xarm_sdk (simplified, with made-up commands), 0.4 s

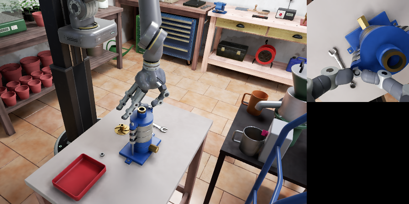R 595 -298 185, 0 0 -100, -65 -76 0, 11, tips 0 -19 157, 30 114 166, 0 15 160, -30 116 165. Camera 889 -948 713, -32 75 -58, 90 42 5
arm.set_servo_cartesian([594.7, -298.0, 184.9, 180.0, -0.1, -40.2])
arm.set_gripper_position(63)
arm.move_thumb(0.0, -19.5, 157.4)
arm.move_index(30.3, 113.7, 166.2)
arm.move_middle(0.0, 15.2, 159.6)
arm.move_ring(-30.3, 115.6, 164.6)

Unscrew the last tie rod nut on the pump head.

arm.set_servo_cartesian([593.9, -297.3, 183.4, 179.9, 0.0, -90.3])
arm.set_gripper_position(91)
arm.move_thumb(0.0, -22.3, 157.4)
arm.move_index(30.3, 117.0, 163.5)
arm.move_middle(0.0, 17.8, 159.5)
arm.move_ring(-30.3, 117.4, 163.3)
